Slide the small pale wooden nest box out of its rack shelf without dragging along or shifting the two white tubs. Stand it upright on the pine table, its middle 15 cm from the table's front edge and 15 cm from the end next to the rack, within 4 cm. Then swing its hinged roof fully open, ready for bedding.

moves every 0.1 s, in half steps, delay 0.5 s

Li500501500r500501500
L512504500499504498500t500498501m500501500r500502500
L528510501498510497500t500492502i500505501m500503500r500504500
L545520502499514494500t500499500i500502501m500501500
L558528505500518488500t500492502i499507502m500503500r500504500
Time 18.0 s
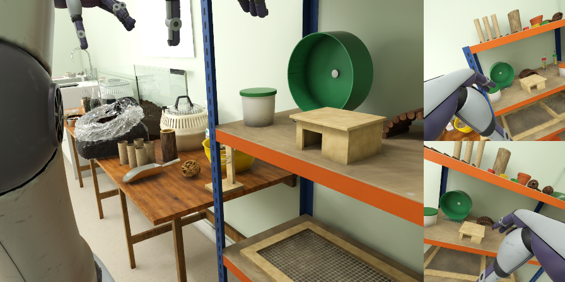C517 R499495391519590539591469526106t516488636i528615637m505616638r482616634 L437494470548586485421535449105t517512636i528385637m506384638r482384634

L566534504503522485500t500501500i500503500m500503500
L569540505505524484500t500496501i500503500m500502500r500504500
L572544501507524480500t500488502i500506501m500504500
L574548498507522476500t500499499i500502499m500505500r500503500
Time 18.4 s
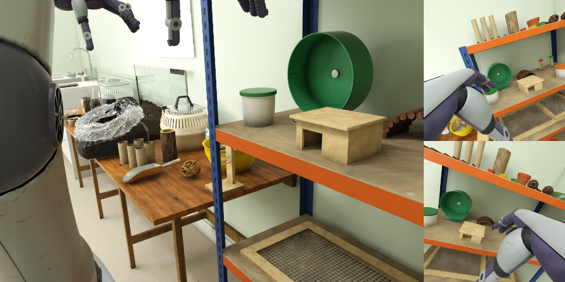C517 R499495391519590539591469526106t516488636i528615637m506616638r482616634 L442496470549585481419536454104t517508637i528389638m506386638r483387634

L578550493508520473500t500500499i500502499m500505500r500503500
L581550489509516472500t500503498m500505500r500503500
L568542494507508476500t500499499i500502500m500504500r500504500
L542526497503502485500t500495501i500504501m500502500
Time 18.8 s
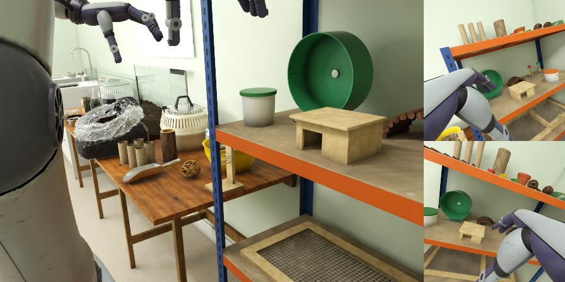C517 R499495391519590539591469526106t516488636i528615637m506616638r482616634 L457505471554580475417547470096t517503638i528393639m505389638r483391634

L524514498501500490500t500486501i499510501m500505500
L521512497502500492500t500496500i500502500m500501500
L521514493501500493500t500492500i500503500m500503500
L522514490501500493500t500507499i500495499m500499500
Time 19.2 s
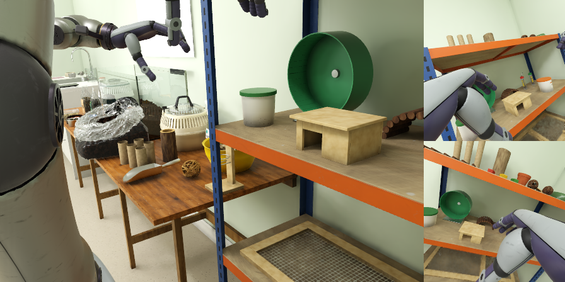C517 R499495391519590539591469526106t516488636i528615637m505616638r482616634 L474515469565570472425564483090t517502637i527395638m505395638r483395634

L521512493502498492500
L522512495503498494500
L537520488503496489500t500501500i500501500m500501500r500502500
L563536478504492482500
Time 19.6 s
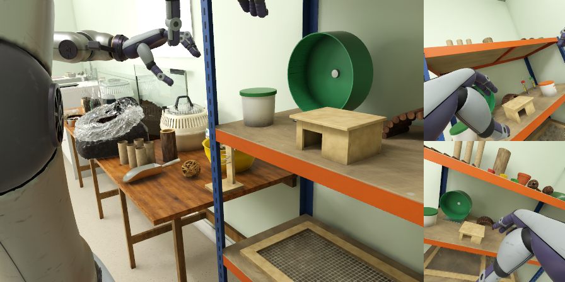C517 R499495391519590539591469526106t516488636i528615637m505616638r482616634 L480517468570566472429569485077t517493637i527401639m505398638r483397634

L582548470507486480500t500499500i500501500m500501500r500504500
L586552466512482480500t500493500i500504500m500502500
L582552461513476482500t500499500i500502500m500502500
L578550459514472483500t500499500i500501500m500501500r500503500
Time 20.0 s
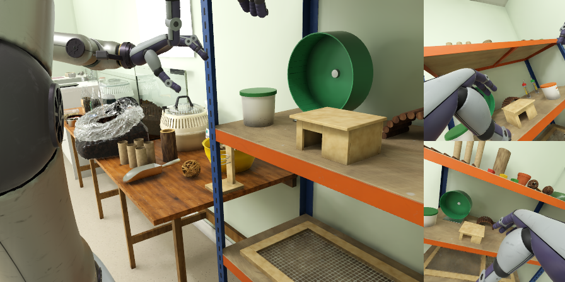C517 R499495391519590539591469526106t516488636i528615637m505616638r482616634 L486520466575561474434574485085t517499637i527398638m506398638r484397634

L570544457516472487500t500491500i500506500m500504500r500505500
L566540454518470488500t500499500i500502500m500502500r500502500
L558534452517470486500t500497500i500505500m500505500r500505500
L552532450517472486500t500499500i500504500m500505500
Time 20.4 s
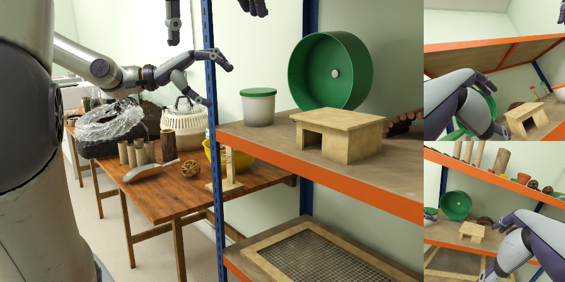C517 R499495391519590539591469526106t516488636i528615637m506616638r482616634 L504531459585551489448584483077t517494637i527401638m506400638r484401634

L551530451519472485500m500505500
L551530451518472483500t500499500i500501500m500501500
L551532456514472483500t500491500i500506500m500503500
L553534464514474483500t500500499i500501500m500501500
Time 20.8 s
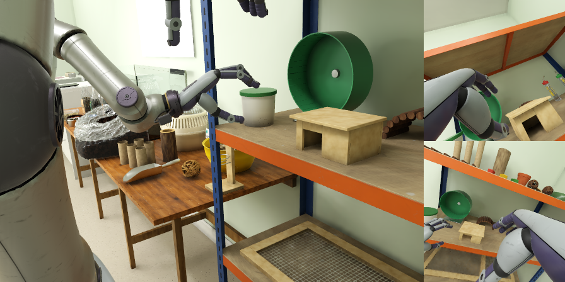C517 R499495391519590539591469526106t516488636i528615637m506616638r482616634 L518540451590542515460590483072t517492637i527404638m506403638r484404634

L549534473512476484500t500497500i500503500m500502500
L538528486507482487500t500503500i500498500
L525516495502490492500
L512508500t500502500
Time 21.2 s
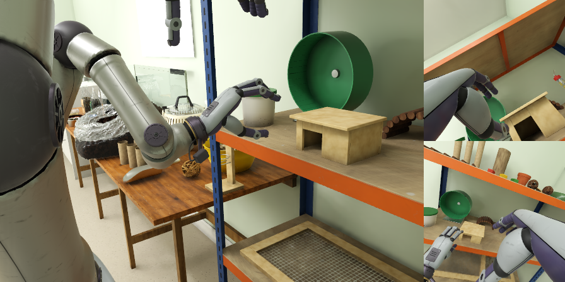C517 R499495391519590539591469526106t516488636i528615637m505616638r482616634 L529546441588528538475596488065t517489637i526408638m505407638r484407634

Li500499500
hold
hold
L516502512r500501500
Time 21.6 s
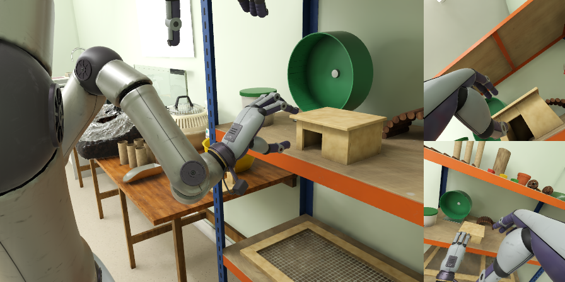C517 R499495391519590539591469526106t516488636i528615637m505616638r482616634 L537551438584518551485598491062t517488637i526410638m506408638r484407634

L533506523r500502500
L544508530t500496500i500503500m500502500
L547506531t500498500i500502500r500502500
L551504534t500496500i500502500
L549502530t500490499i500506499m500504499r500503500
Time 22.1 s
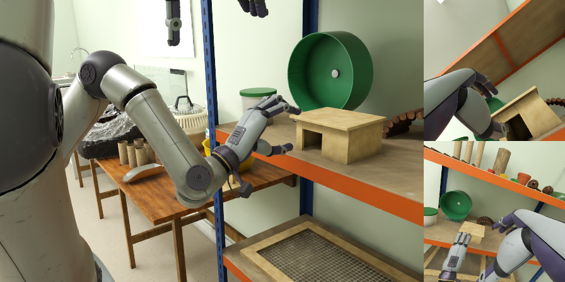C517 R499495391519590539591469526106t516488636i528615637m505616638r482616634 L538551438584517551485598491064t517489637i526409638m505408638r484407634

L543500528t500499500i500501500m500501500
L537500525t500493499i500505499m500504499r500505500
L535500522t500501500i500501500m500502500r500502500
L534500520t500497500m500501500r500504500
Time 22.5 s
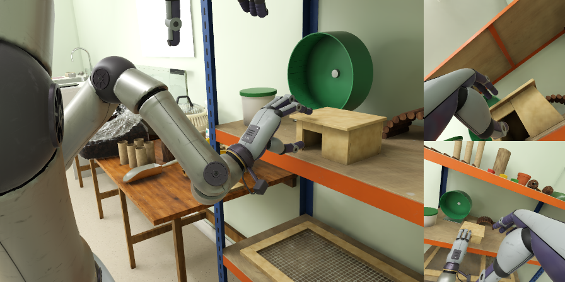C517 R499495391519590539591469526106t516488636i528615637m506616638r482616634 L548553445584517552485598491060t517487637i526411638m506410638r485409634

L531500519t500490499i500506500m500503500r500503500
L527500515t500497500i500504500m500504500r500505500
L514498508t500497500r500505500
Lt500499501i500503501m500504501r500505500
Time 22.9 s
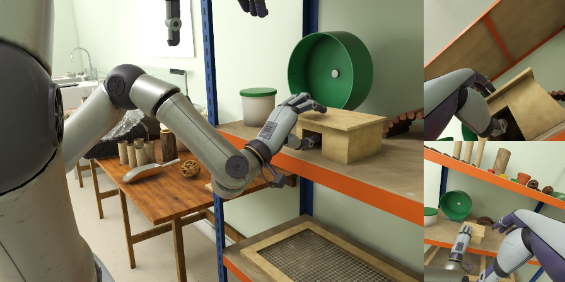C517 R499495391519590539591469526106t516488636i528615637m505616638r482616634 L557553451584518551485598491051t517481637i526415637m505413637r485413634

L500496500m500504500r500505500
L500496500t500497500i500504500m500504500r500505500
L500496500t500496500i499506500m500505500r500505500
L500496500t500495500i499506500m500505500r500505500
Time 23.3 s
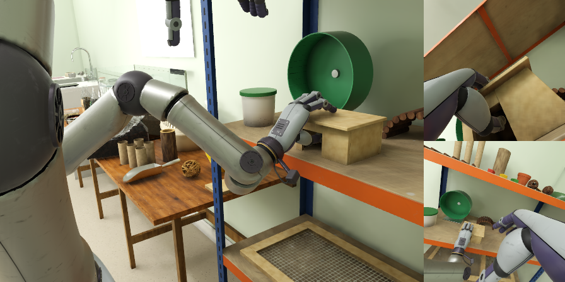C517 R499495391519590539591469526106t516488636i528615637m506616638r482616634 L563553455584518551485598491040t517475636i525419637m505416637r485417634

Lm500505500r500505500
L500496500t500496500i499506500m500505500r500505500
Lt500499500i499506500m500505500r500505500
Lt500501500i500502500m500505500r500505500
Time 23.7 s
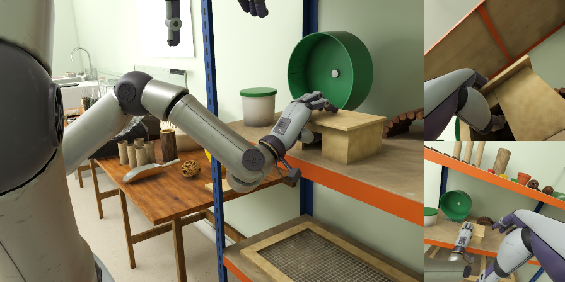C517 R499495391519590539591469526106t516488636i528615637m506616638r482616634 L564552455584517551485598491035t517473637i525423638m505421638r486424634

Lm500505500r500500499
L500502500501500502500t500494498i499506498m500501499r500502499
Lt501482496i499512497m500502499r500503499
L497498499t502474492i499517495m500505497r500503499
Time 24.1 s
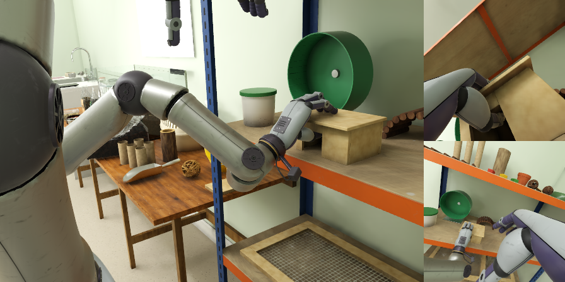C517 R499495391519590539591469526106t516488636i528615637m505616638r482616634 L564552455584517551485598491025t517469637i524429639m505427638r486429634

L487476493t502476492i499518494m500508497r500504499
L472456483t501483494i498520493m500510496r500506498
L448452467497504504500t500493498i499518493m500509497r500503499
L427452460497510504500t500491498i499516494
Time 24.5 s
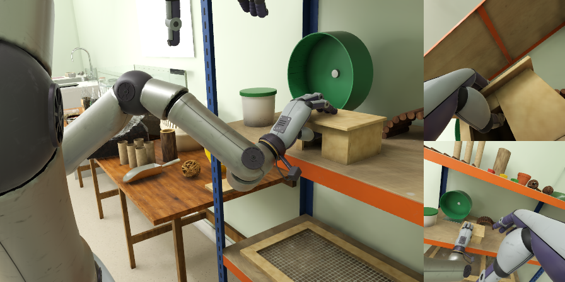C517 R499495391519590539591469526106t516488636i528615637m506616638r482616634 L564551455584517551485599492021t517467636i524430638m505429638r487431634

L420462476498520505500t501489496r500501500
L422478500500528504500t502485495
L425488526500534504500t502484494i499512496m500505498
L433494544500536504500
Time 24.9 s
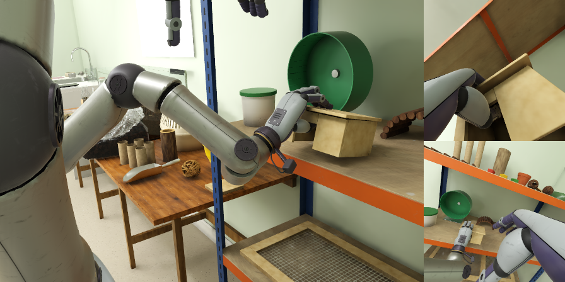C517 R499495391519590539591469526106t516488636i528615637m506616638r482616634 L557544451585518550484598491002t517455633i523438637m505436636r487434633

L434496558499538503500r500503499
L433500560499538503500
L427504561497538502500
L424506561497538502500
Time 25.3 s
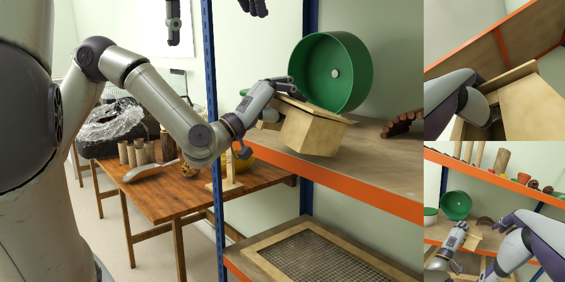C517 R499495390519590540591469526106t516488636i528615637m506616638r482616634 L541539449592521533480598495002t517457634i523440637m506437636r487434633

L421508560496536500500
L418510559496534500500
L418514557497534502500
L418518557498532501500
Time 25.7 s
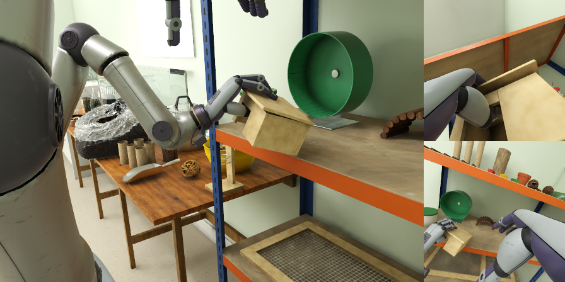C517 R499495391519590540591469526106t516488636i528615637m506616638r482616634 L526539460597523506477597501002t516457634i523440637m505437636r487434633

L416524558500528500500
L414530559501524502500
L416536558501520502500
L417540560501516502500
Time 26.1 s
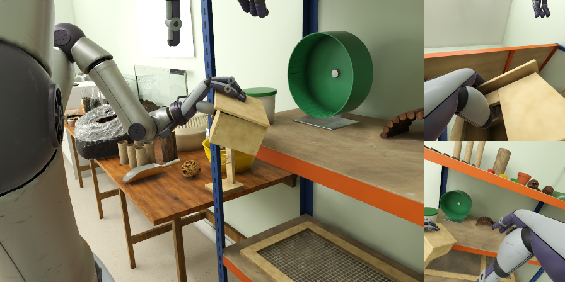C517 R499495391519590540591469526106t516488636i528615637m505616638r482616634 L509541472595524481476597504002t516457634i523440637m505437636r487434633

L419544561502510503500
L424546561502506503500m500505498r500504498
L427550561501500502500
L427552566500496500500
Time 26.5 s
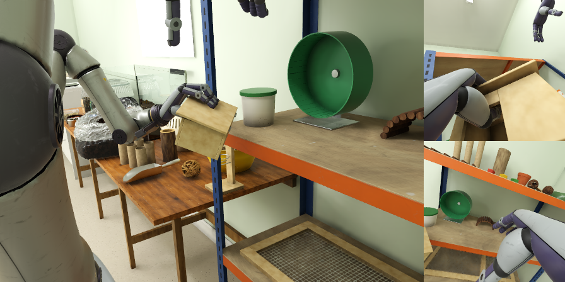C517 R499495391519590540591469526106t516488636i528615637m505616638r482616634 L490548484590525465477597509002t516457634i523440637m506437636r487434633

L432552568500488500500
L439554571498480501500
L448556575497474499500
L458556581499470498500
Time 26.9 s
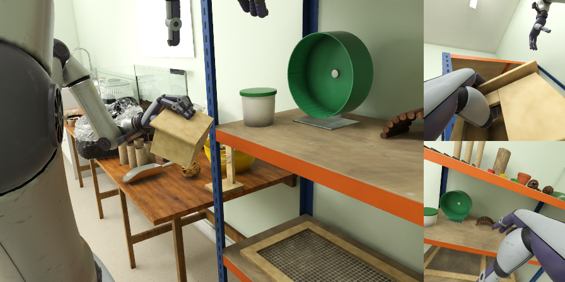C517 R499495391519590540591469526106t516488636i528615637m505616638r482616634 L473558497588526462476596511002t516457634i523440637m505437636r487435632

L466556583499464498500
L477554582498462501500
L484554582499462503500
L488554582500462504500
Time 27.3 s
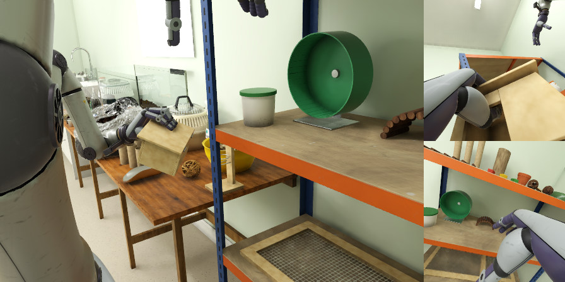C517 R499495391519590540591469526106t516488636i528615637m506616638r482616634 L460569512593525474476597507002t517457635i523440637m506437636r487435632

L493556582498464505500
L494558584498464505500
L495560585500464504500
L498558583500466504500
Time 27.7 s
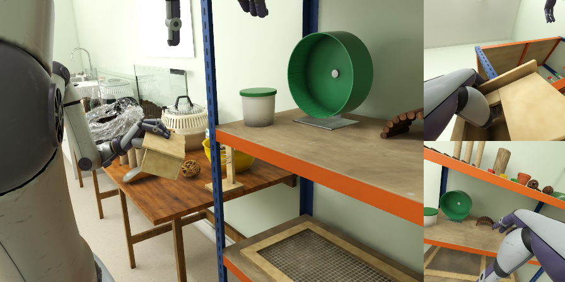C517 R499495391519590540591469526106t516488636i528615637m505616638r482616634 L455581531597525500475597499002t517457635i523440637m506437636r487435632

L503558583501470502500t502485495i499513495m500504499
L505556579502474499500
L508548560502480499500
L509538536502488499500
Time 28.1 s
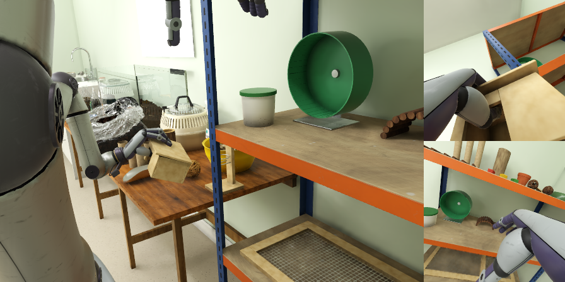C517 R499495391519590540591469526106t516488636i528615637m506616638r482616634 L453594550593528525473596492002t517457635i523440637m506437636r487435632

L507520517500494500500
hold
hold
hold
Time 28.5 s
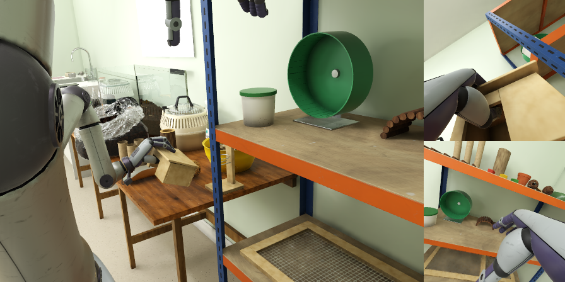C517 R499495391519590539591469526106t516488636i528615637m506616638r482616634 L454606567586528542475596488002t517458635i523440637m505438636r487435632

L511512499
L521524497
L520526496t502487495i499511495m500503498
L511524496t502490497i500508497m500502499r500502499
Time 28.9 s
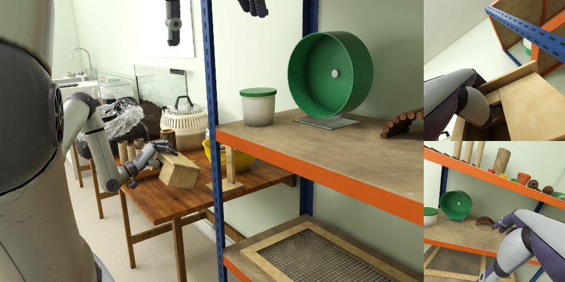C517 R499495391519590539591469526106t516488636i528615637m505616638r482616634 L455609569585528544475596487002t517458635i523440637m505438637r487435632

L498520497t501497499i500503499m500501500r500501500
L488516495500500500500t500501500i500499500m500499500r500499500
L483514494t500501500i500499500m500498500r500497500
L485514494t499500500i500501500m500499500r500499500
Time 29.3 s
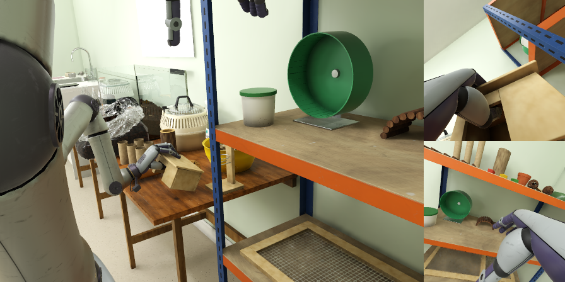C517 R499495391519590539591469526106t516488636i528615637m506616638r482616634 L458613569585528544475596487002t517458635i523440637m505438636r487436632

L485514497i500500499m500499500r500499500
L485514497t500502499i500498499m500497500r500497500
L486514496t500510500i501488499m500491500r499490501
L489512497t500507501i501494500m500497501r500496501
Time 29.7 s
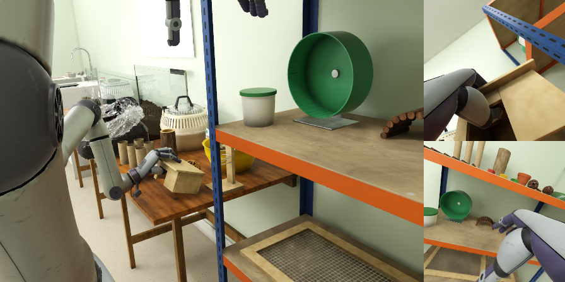C517 R499495391519590539591469526106t516488636i528615637m505616638r482616634 L456617568585528544475596487006t517460635i523438638m506437636r487435632

L490512499t500512501i501490500m500493501r499493501
L492512498t500510501i500496500m500495501r500495501
L492512498t500516500i501492500m500490500r499489501
L492510498t500509500i500499500m500496500r500496500
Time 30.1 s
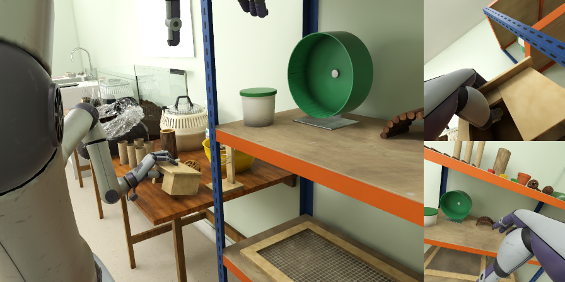C517 R499495391519590539591469526106t516488636i528615637m506616638r482616634 L453619567585528544475596487012t517462635i524434638m506433637r487431632

L490512499t500511500i501494500m500493500r499493500
L490512499t500507500r500497500
L492510498t500508500i501493500m500493500r500494500
L493510499t500501500r500498500
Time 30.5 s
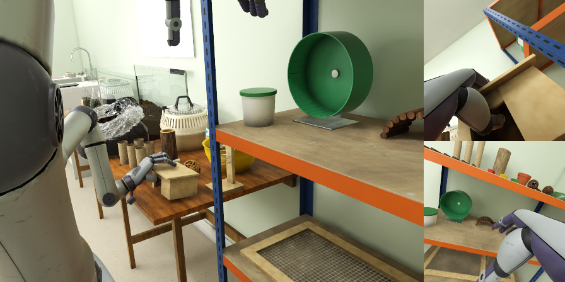C517 R499495391519590539591469526106t516488636i528615637m506616638r482616634 L451622566585528544475596487035t516476636i525424638m506425638r486423634

L496508500t500495500
hold
Lt500495500
hold
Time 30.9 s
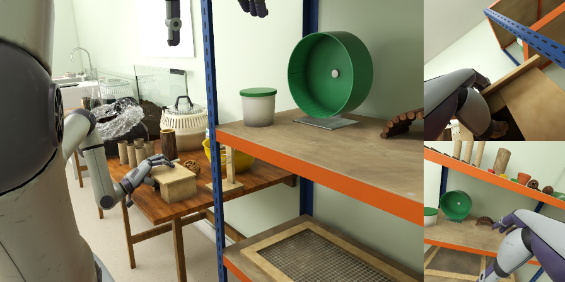C517 R499495391519590539591469526106t516488636i528615637m505616638r482616634 L449625566585528544475596487053t516488636i525418638m505418638r485416634

L496500497t500501500i500497500m500497500r500497500
L484500488
L470500480502500499500t500503500i500497500m500497500r500496500
L463498475i500498500m500498500
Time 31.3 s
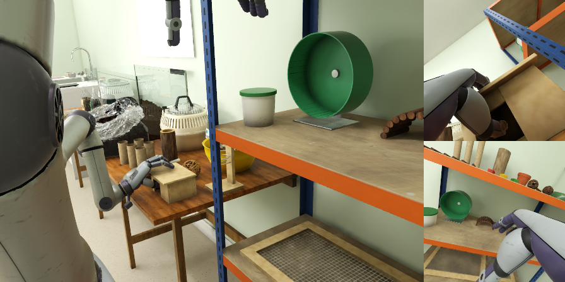C517 R499495391519590539591469526106t516488636i528615637m505616638r482616634 L449626566585528544475596487051t516483636i525416638m505415638r485415634

L459496472
L460490474
L464484477
L481472486498500501500
L496458497
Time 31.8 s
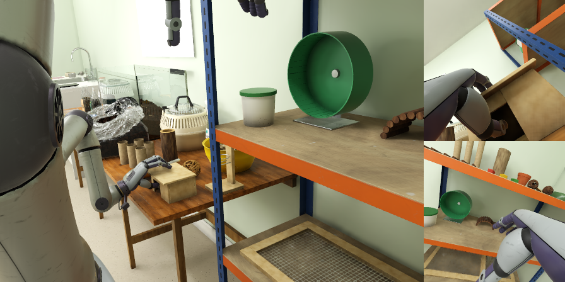C517 R499495391519590539591469526106t516488636i528615637m506616638r482616634 L444625563585527544475596488055t516484636i526413638m505412638r485412634

L506450503497502504500
L507446505497502506500
L514442508497500506500
L521436513496500509500
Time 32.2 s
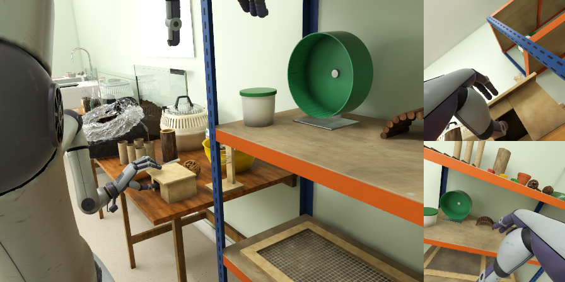C517 R499495391519590539591469526106t516488636i528615637m505616638r482616634 L436623558585528544475596487057t516485636i526412638m506411638r485411634

L529438518494500510500
L532442521494500510500t500500501
L538448522496500509500
L540448526496498509500
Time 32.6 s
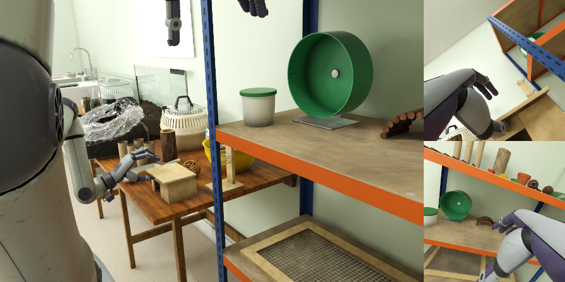C517 R499495391519590539591469526106t516488636i528615637m506616638r482616634 L437612558584532543472595486058t516486636i526412638m505411638r485411634

L543454528495498512500t500499500
L547458531495500512500
L550468532494500510500
L550476532494498510500
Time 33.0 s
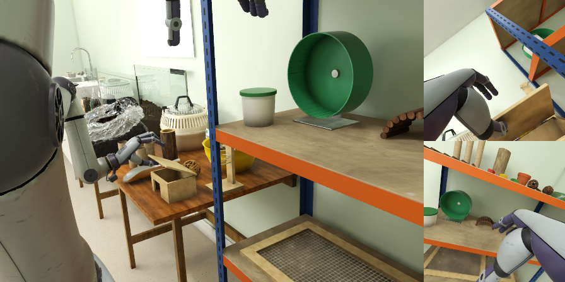C517 R499495391519590539591469526106t516488636i528615637m505616638r482616634 L444599562582540541465592482058t516487637i526412638m505411638r485411634

L543484528496498509500
L536490523498500508500
L531496522498500505500
L532498521498498505500
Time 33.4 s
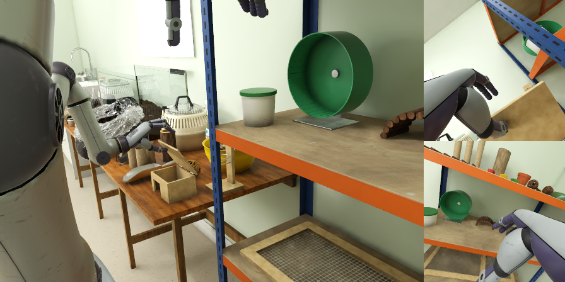C517 R499495391519590539591469526106t516488636i528615637m506616638r482616634 L454590569578548540457588479058t516486637i526412638m505411638r485411634

L529500518498498505500
L525500516497500504500
L515502510
hold
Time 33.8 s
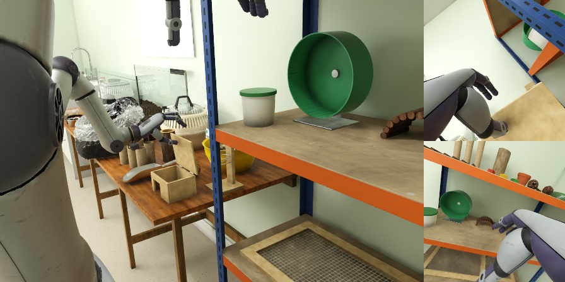C517 R499495391519590539591469526106t516488636i528615637m506616638r482616634 L463587574575554538452584476058t516486637i526412638m505411638r485411634

hold
hold
L483492489499500503500t500503500i500497500m500497500r500497500
L464482477498500508500
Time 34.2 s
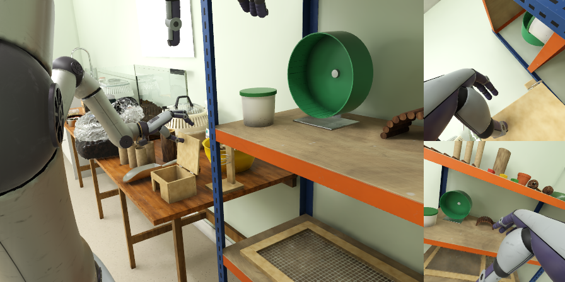C517 R499495391519590539591469526106t516488636i528615637m505616638r482616634 L469587578573557537449582474058t516486637i526412638m505411638r485411634

L443472463495500512500t500508500i501492500m500492500r499492500
L428466453493500513500t500502500i500498500m500498500r500498500
L422462447492500514500t500506500i501493500m500494500r499494500
L421462448492500514500t500502500i500498500m500498500r500498500
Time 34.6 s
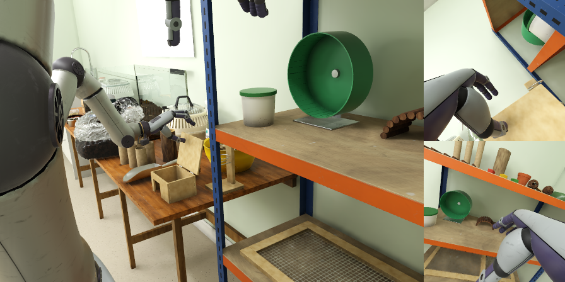C517 R499495391519590539591469526106t516488636i528615637m505616638r482616634 L468587578573557537449582474058t516486637i526412638m505411638r485411634

L424464451492500514500t500508500i501492500m500492500r499492500
L430466452492500514500t500503500i500498500m500498500r500498500
L447474463494500510500t500507500i501493500m500493500r499493500
L465484478497502506500t500510499i501490500m500490500r499490500
